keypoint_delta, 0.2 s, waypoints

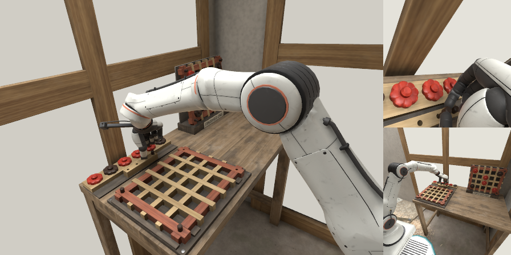R -212 472 744, -2 100 6, -12 -6 99, 0, tips 25 50 154, 26 80 157, 9 61 95, -14 58 85, -30 58 77. Base. Camera 524, -2 44 90, 100 6 0

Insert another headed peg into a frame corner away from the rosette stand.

R512481497t501504498i500496498m500500496r500501497l500501498
